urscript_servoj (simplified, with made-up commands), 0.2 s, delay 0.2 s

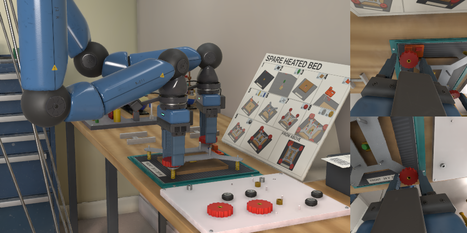R joints -15 -9 115 0 -107 15, 366 -141 47, 0 0 -100, -1 -100 0, 49. L joints -21 23 75 0 -98 8, 543 35 44, 0 0 -100, -22 -98 0, 64. Torso joints 727. Base. Camera -97 -1289 405, 37 91 -20, 93 -38 0
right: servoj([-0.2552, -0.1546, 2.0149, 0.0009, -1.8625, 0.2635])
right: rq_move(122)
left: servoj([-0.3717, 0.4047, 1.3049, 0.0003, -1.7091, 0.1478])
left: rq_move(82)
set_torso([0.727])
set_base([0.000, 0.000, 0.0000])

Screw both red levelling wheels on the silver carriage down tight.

right: servoj([-0.2548, -0.1555, 1.9999, 0.0012, -1.8467, 0.2632])
right: rq_move(148)
left: servoj([-0.3722, 0.4091, 1.2967, -0.0002, -1.7075, 0.1461])
left: rq_move(186)
set_base([0.000, 0.000, 0.0001])
